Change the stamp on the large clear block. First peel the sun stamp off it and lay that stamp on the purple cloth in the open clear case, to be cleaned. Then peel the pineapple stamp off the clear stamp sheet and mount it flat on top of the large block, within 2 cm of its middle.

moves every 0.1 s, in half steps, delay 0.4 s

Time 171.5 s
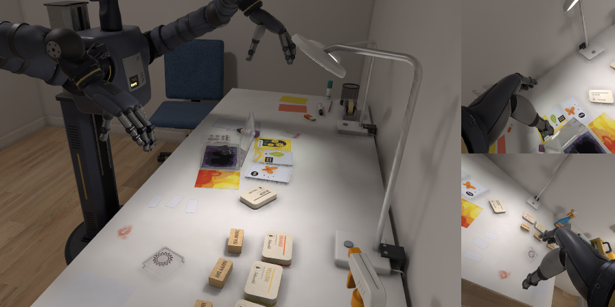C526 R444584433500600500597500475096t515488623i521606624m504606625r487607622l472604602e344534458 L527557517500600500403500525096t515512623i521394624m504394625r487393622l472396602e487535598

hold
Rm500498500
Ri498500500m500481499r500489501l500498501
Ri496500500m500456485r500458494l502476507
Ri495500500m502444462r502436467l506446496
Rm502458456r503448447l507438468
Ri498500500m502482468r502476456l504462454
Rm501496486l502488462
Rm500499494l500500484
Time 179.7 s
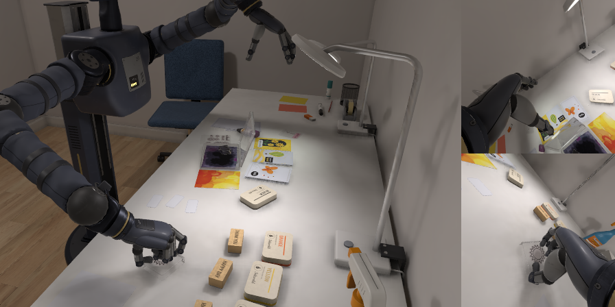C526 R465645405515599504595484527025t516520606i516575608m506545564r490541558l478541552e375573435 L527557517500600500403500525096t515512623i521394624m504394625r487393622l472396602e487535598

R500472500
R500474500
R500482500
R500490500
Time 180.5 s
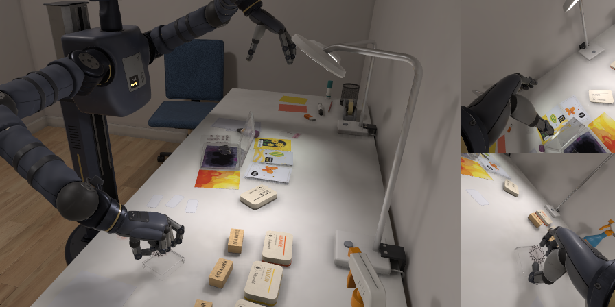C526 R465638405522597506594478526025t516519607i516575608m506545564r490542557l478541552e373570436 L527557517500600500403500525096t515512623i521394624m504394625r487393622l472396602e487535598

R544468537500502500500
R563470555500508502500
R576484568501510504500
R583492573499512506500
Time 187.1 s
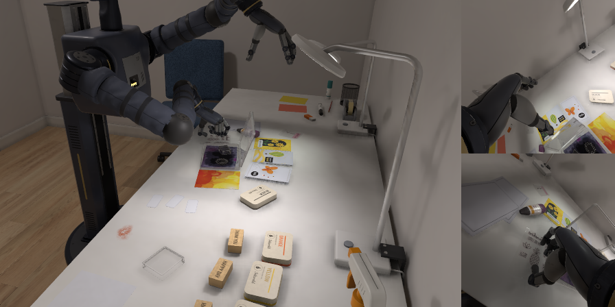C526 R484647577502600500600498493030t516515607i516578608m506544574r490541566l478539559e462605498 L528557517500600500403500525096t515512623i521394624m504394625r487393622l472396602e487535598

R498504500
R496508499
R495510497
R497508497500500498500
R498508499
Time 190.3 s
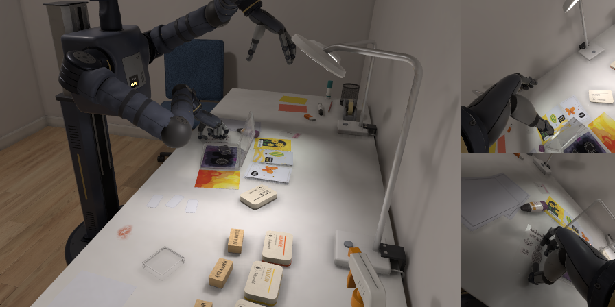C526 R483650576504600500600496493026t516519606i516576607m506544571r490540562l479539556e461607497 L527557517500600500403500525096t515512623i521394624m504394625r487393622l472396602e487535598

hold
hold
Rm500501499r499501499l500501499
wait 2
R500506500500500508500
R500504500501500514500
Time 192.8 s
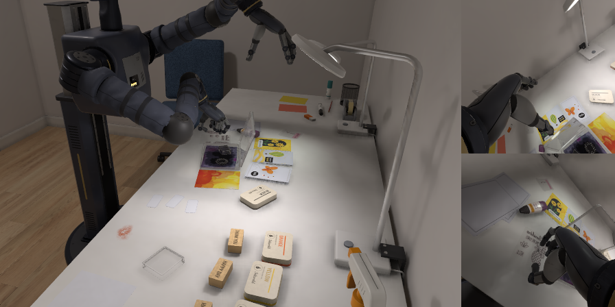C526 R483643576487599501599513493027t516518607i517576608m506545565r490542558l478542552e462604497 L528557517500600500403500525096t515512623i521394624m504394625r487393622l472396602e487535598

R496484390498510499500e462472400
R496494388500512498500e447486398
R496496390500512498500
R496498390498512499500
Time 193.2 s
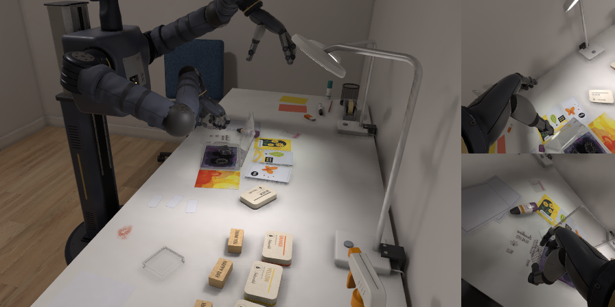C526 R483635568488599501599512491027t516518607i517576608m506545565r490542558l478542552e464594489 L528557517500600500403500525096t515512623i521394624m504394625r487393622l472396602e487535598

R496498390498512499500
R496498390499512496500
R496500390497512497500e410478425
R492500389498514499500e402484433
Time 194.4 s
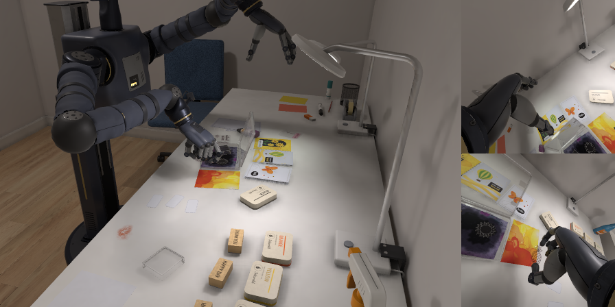C526 R479632496495600501593505465027t516518607i517576608m506545565r490542558l478542552e411582438 L528557517500600500403500525096t515512623i521394624m504394625r487393622l472396602e487535598

R482502391497514497500
R482500391499512496500
R482500391499512496500
R482500391500512498500
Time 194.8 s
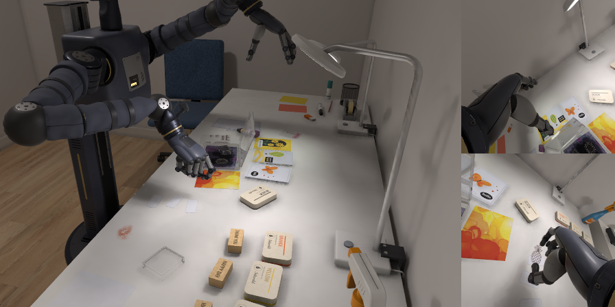C526 R475632472497600501590503456027t516518607i517576608m506545565r490542558l478542552e389576434 L528557517500600500403500525096t515512623i521394624m504394625r487393622l472396602e487535598

R484500391500512498500
R484502391497512497500
R482502391497512497500
R482504393499512496500
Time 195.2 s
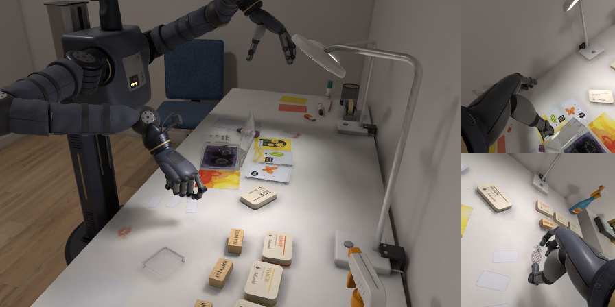C526 R471633448499600500585501448027t516518607i517576608m506545565r490542558l478542552e375570435 L527557517500600500403500525096t515512623i521394624m504394625r487393622l472396602e487535598

R484522399500508498500
R485540413498506499500
R491550447
R497550478
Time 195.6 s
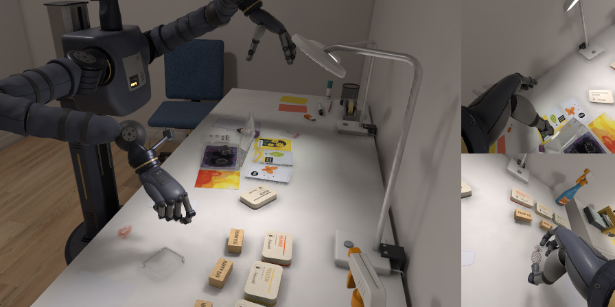C526 R468633424501600499580499441027t516518607i517576608m506545565r490542558l478542552e368568437 L528557517500600500403500525096t515512623i521394624m504394625r487393622l472396602e487535598

R499536496500500500500
R500520502
R500508502
hold
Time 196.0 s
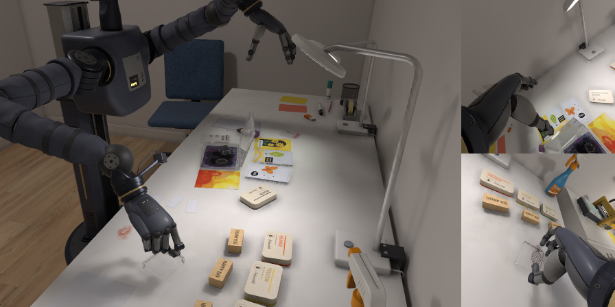C526 R465640406502600499577498437027t516518607i517576608m506545565r490542558l478542552e369568436 L528557516500600500403500525096t515512623i521394624m504394625r487393622l472396602e487535598

hold
Rt500503499i500497499
Rt500501500i500499500
Rt500499500i500501500
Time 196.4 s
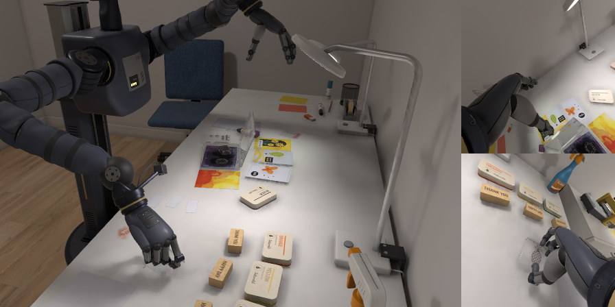C526 R465646405502600499577498437027t516518607i517576607m506545565r490542558l478542552e371569436 L527557517500600500403500525096t515512623i521394624m504394625r487393622l472396602e487535598

Rt499498501i500502500
R500500500t500496502i500503502
hold
Ri500501501
hold
Rt500498501
Rt500497501
R500500500
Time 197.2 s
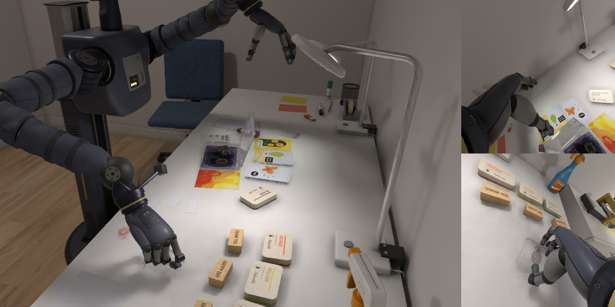C526 R465645405502600499577498437030t516516607i516579609m506545565r490542558l478542552e371569436 L528557517500600500403500525096t515512623i521394624m504394625r487393622l472396602e487535598

R498494500
R497486503
R488482509503500505500m500500502r500500501l500499501
R475484516509500510500t500501500m500499505r500498503l500498504
R470492520511500512500i499501500m500499507r501497504l500499503
R472502519509500512500r501498504l500500503
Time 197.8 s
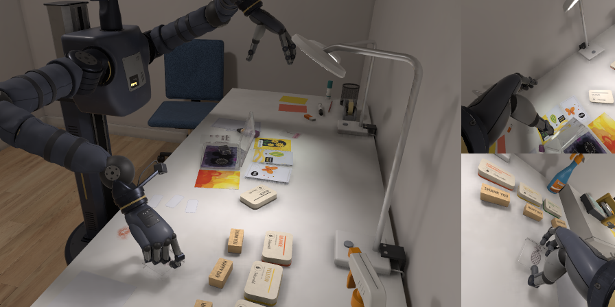C526 R465645405502600499577498437033t516513608i516579609m506545565r490542558l478542552e371569436 L528557517500600500403500525096t515512623i521394624m504394625r487393622l472396602e487535598

R482510512m500500504r500500502l500500503
R493512504m500500503r500500502l500500502
R498510500r500500502l500500502
R500508500r500500502l501500501
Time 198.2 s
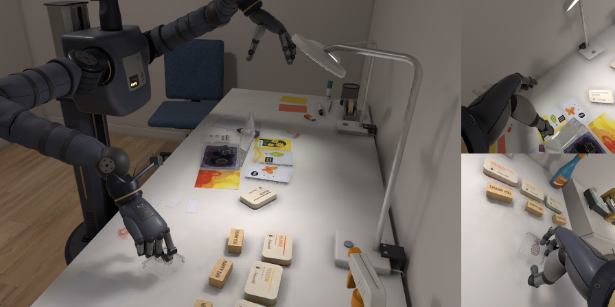C526 R459642409495600504577507437032t516514609i516579609m506543570r490540561l478540555e368567437 L527557517500600500403500525096t515512623i521394624m504394625r487393622l472396602e487535598

Rr500501502l501499502
R500504500502500501500i500500501
R500496500
R500484502
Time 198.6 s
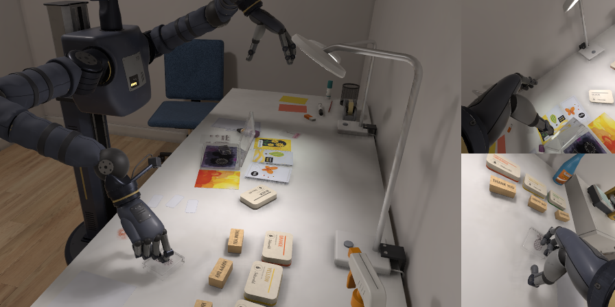C526 R458644410493600505577509437032t516514609i516579608m506543574r490539564l478540558e367567437 L527557517500600500403500525096t515512623i521394624m504394625r487393622l472396602e487535598

R500470502
R500464500
R500474500
hold
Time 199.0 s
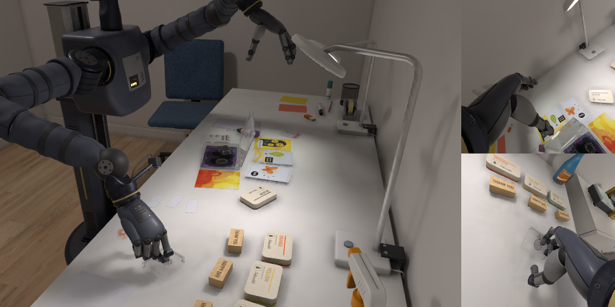C526 R458644410492600506577510437032t516514609i516579609m506543574r490540566l479539560e368567437 L528557517500600500403500525096t515512623i521394624m504394625r487393622l472396602e487535598

hold
hold
R499468502498500499500t499497504i499504506
R495432503497500497500t499493511i499512516
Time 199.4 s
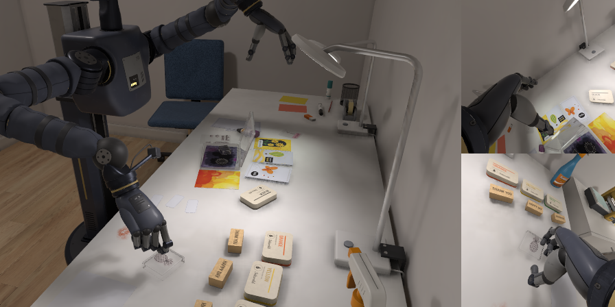C526 R458638410492600506577510437032t516514609i516579609m506543574r490540566l479539560e366566437 L527557517500600500403500525096t515512623i521394624m504394625r487393622l472396602e487535598

R490412509494500493500t500483515i500520515
R485410514491500490500t501478511i501520507
R483422514494500491500t500482504
R482438512497500495500t500491500i501505499
R490466509t499496499i500502499e483498508
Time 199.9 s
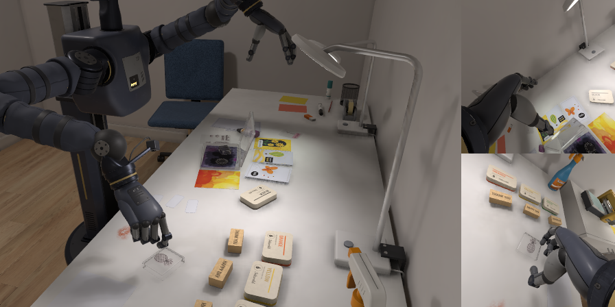C526 R457631410493600505577508437038t515511613i514585617m506543574r490540566l479539560e364564438 L528557516500600500403500525096t515512623i521394624m504394625r487393622l472396602e487535598

Re494508501
R502500500500500500500
hold
hold
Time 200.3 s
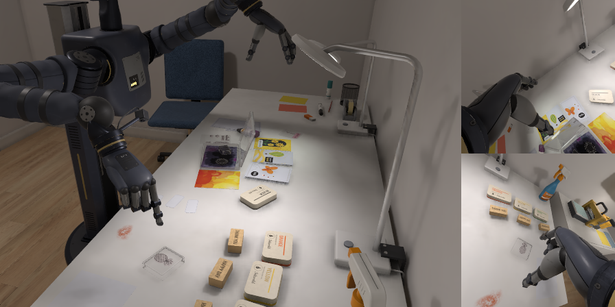C526 R454614413500600500577501437070t515489623i515605624m506543574r490540566l479539560e356560442 L527557517500600500403500525096t515512623i521394624m504394625r487393622l472396602e487535598

hold
hold
hold
hold
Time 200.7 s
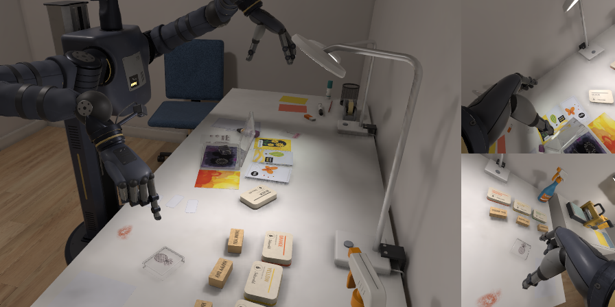C526 R454613413500600500577500437069t515488623i515602625m506543574r490540566l479539560e355561442 L527557516500600500403500525096t515512623i521394624m504394625r487393622l472396602e487535598

hold
hold
hold
hold
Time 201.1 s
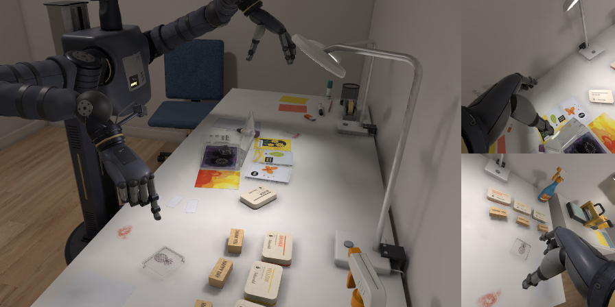C526 R454613413500600500577500437069t515488623i515602625m506543574r490540566l479539560e355561442 L528557517500600500403500525096t515512623i521394624m504394625r487393622l472396602e487535598

hold
hold
hold
hold
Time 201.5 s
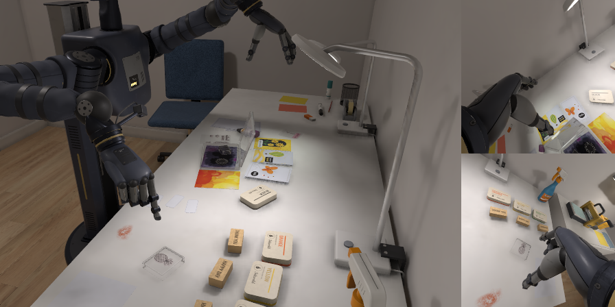C526 R454613413500600500577500437069t515488623i515602625m506543574r490540566l479539560e355561442 L528557517500600500403500525096t515512623i521394624m504394625r487393622l472396602e487535598

done
